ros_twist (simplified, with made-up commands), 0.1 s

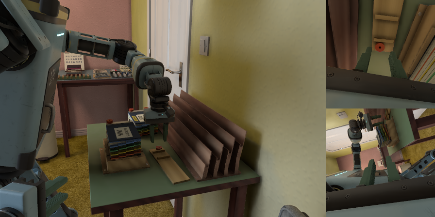R 141 -384 161, 44 88 -16, -7 -15 -99, 24. L 445 16 57, 0 0 -100, -100 0 0, 39. Base. Camera 224 -837 470, 25 92 -31, 96 -26 2

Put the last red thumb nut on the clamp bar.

right_twist: {linear: {x: 0.000, y: 0.000, z: 0.000}, angular: {x: 0.00, y: 0.00, z: 0.00}}
right_gripper: {position: 0.024}
left_twist: {linear: {x: -0.005, y: 0.003, z: -0.013}, angular: {x: 0.00, y: 0.00, z: 0.00}}
left_gripper: {position: 0.039}
cmd_vel: {linear: {x: 0.000, y: 0.000}, angular: {z: 0.00}}
